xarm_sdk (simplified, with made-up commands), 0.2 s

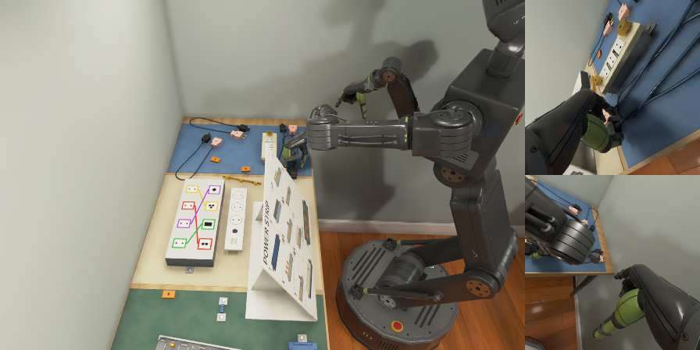R 424 -46 982, 0 0 -100, 100 0 0, 72, tips 15 -12 123, 16 105 124, 6 44 74, -10 40 67, -22 39 60. L 500 194 825, -26 34 -90, -80 -60 0, 23, tips 15 -21 124, 15 -73 126, 6 -44 75, -10 -40 66, -22 -39 60. Base. Camera -64 1061 1768, 46 -55 -70, -77 -64 1
right.set_servo_cartesian([423.9, -45.6, 982.5, -179.9, 0.1, 90.0])
right.set_gripper_position(637)
right.move_thumb(15.1, -12.3, 123.0)
right.move_index(15.6, 105.5, 123.8)
right.move_middle(5.9, 43.9, 74.0)
right.move_ring(-10.2, 39.8, 66.6)
right.move_little(-21.6, 38.9, 60.3)
left.set_servo_cartesian([500.0, 194.1, 825.3, 179.9, 25.4, -53.0])
left.set_gripper_position(202)
left.move_thumb(14.9, -20.7, 124.1)
left.move_index(15.2, -73.2, 125.5)
left.move_middle(6.2, -43.9, 74.5)
left.move_ring(-9.8, -39.9, 66.1)
left.move_little(-21.6, -38.9, 59.6)
base.move(0.0, 0.0, 0.0)

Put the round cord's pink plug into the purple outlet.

right.set_gripper_position(636)
right.move_thumb(14.9, -12.0, 123.1)
right.move_index(15.8, 105.6, 124.2)
right.move_middle(6.0, 43.9, 73.9)
right.move_ring(-10.4, 39.9, 67.0)
right.move_little(-21.4, 38.9, 60.2)
left.set_servo_cartesian([500.1, 194.0, 819.9, 180.0, 25.4, -53.0])
left.move_thumb(14.5, -20.4, 124.7)
left.move_index(14.6, -73.1, 125.7)
left.move_middle(6.2, -43.9, 74.6)
left.move_ring(-10.4, -39.9, 65.8)
left.move_little(-20.5, -38.9, 59.2)
